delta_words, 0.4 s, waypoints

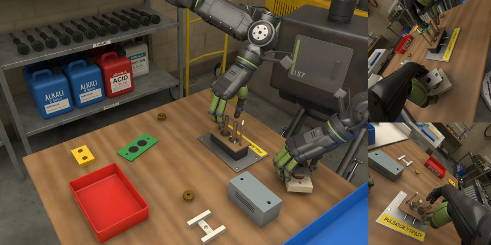R 118 516 718, 0 100 -1, -82 -1 -57, 41, tips 15 18 125, 24 74 125, 7 73 126, -10 40 65, -22 39 59. L 275 585 593, 1 100 0, 100 -1 -8, 50, tips 15 -13 124, 20 -78 125, 4 -79 125, -13 -79 121, -28 -74 109. Base. Camera 1416, 0 60 80, 100 0 0

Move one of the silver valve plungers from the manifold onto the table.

R down 2 tipaway 0 close 15t500507500i500492500m500490500r501500501l500500499 L up 1 close 15t500471494i500517497m500510498r500503499l500500500 B500500500
